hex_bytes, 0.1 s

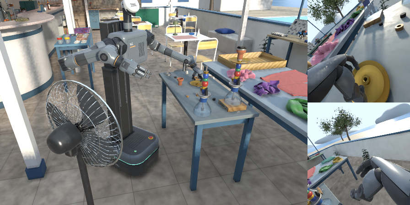R -50 382 1106, 70 58 42, 51 1 -86, 46, tips 17 15 123, 26 78 125, 6 78 124, -13 40 67. L 414 757 1943, 0 100 0, -86 0 51, 30, tips 17 -15 109, 27 -78 111, 6 -44 75, -13 -40 66. Base. Camera 1492, -1 45 89, 100 1 0

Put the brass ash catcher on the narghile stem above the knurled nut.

80080080080080080083C800800800800800800800800800800800800819800864800800800B318007EB8007FE8117F8800800800800800800800800800
